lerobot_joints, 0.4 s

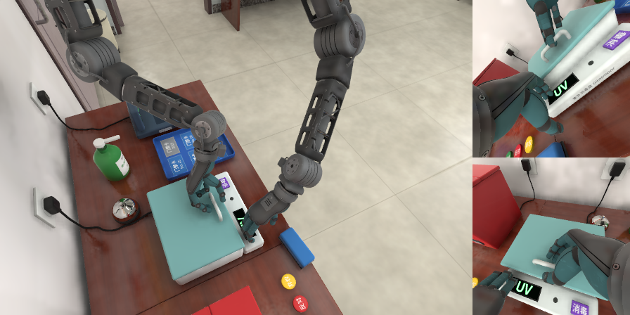R joints 19 -3 -67 72 -15 -77 148, 436 112 123, 32 48 -82, 42 -84 -34, 32, tips 15 23 124, 23 70 126, 6 70 126, -10 40 66. L joints 12 38 -43 73 82 -29 -76, 478 245 58, 22 3 -98, -44 90 -7, 66, tips 15 -6 125, 21 -87 126, 4 -87 125, -12 -88 122. Torso joints 594. Base. Camera 771 172 809, -58 0 -81, -1 100 1
{"right_j1.pos": 19.3, "right_j2.pos": -3.0, "right_j3.pos": -67.2, "right_j4.pos": 71.6, "right_j5.pos": -14.6, "right_j6.pos": -77.0, "right_j7.pos": 148.1, "right_grip.pos": 33, "right_thumb_x.pos": 15.1, "right_thumb_y.pos": 23.2, "right_thumb_z.pos": 124.3, "right_index_x.pos": 23.5, "right_index_y.pos": 70.2, "right_index_z.pos": 125.9, "right_middle_x.pos": 5.9, "right_middle_y.pos": 70.0, "right_middle_z.pos": 125.6, "right_ring_x.pos": -9.9, "right_ring_y.pos": 40.3, "right_ring_z.pos": 66.5, "left_j1.pos": 11.9, "left_j2.pos": 38.1, "left_j3.pos": -42.6, "left_j4.pos": 73.1, "left_j5.pos": 81.7, "left_j6.pos": -29.0, "left_j7.pos": -75.6, "left_grip.pos": 69, "left_thumb_x.pos": 14.6, "left_thumb_y.pos": -6.3, "left_thumb_z.pos": 124.6, "left_index_x.pos": 20.9, "left_index_y.pos": -87.2, "left_index_z.pos": 125.5, "left_middle_x.pos": 4.1, "left_middle_y.pos": -87.3, "left_middle_z.pos": 125.4, "left_ring_x.pos": -12.5, "left_ring_y.pos": -87.9, "left_ring_z.pos": 121.6, "t1.pos": 593.8, "forward.pos": 0.0, "left.pos": 0.0, "turn_left.pos": 0.0}

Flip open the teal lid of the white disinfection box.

{"right_j1.pos": 21.1, "right_j2.pos": -3.8, "right_j3.pos": -69.2, "right_j4.pos": 68.5, "right_j5.pos": -12.9, "right_j6.pos": -75.7, "right_j7.pos": 149.8, "right_grip.pos": 33, "right_thumb_x.pos": 14.6, "right_thumb_y.pos": 22.9, "right_thumb_z.pos": 124.6, "right_index_x.pos": 23.4, "right_index_y.pos": 70.1, "right_index_z.pos": 125.9, "right_middle_x.pos": 5.9, "right_middle_y.pos": 69.8, "right_middle_z.pos": 125.4, "right_ring_x.pos": -10.1, "right_ring_y.pos": 40.3, "right_ring_z.pos": 66.0, "left_j1.pos": 11.9, "left_j2.pos": 37.1, "left_j3.pos": -42.6, "left_j4.pos": 71.2, "left_j5.pos": 82.9, "left_j6.pos": -28.7, "left_j7.pos": -77.9, "left_grip.pos": 69, "left_thumb_x.pos": 14.7, "left_thumb_y.pos": -6.0, "left_thumb_z.pos": 124.6, "left_index_x.pos": 21.0, "left_index_y.pos": -87.5, "left_index_z.pos": 125.6, "left_middle_x.pos": 4.1, "left_middle_y.pos": -87.5, "left_middle_z.pos": 125.4, "left_ring_x.pos": -12.5, "left_ring_y.pos": -87.7, "left_ring_z.pos": 121.6, "t1.pos": 593.6, "forward.pos": -0.2, "left.pos": -0.1, "turn_left.pos": 0.0}
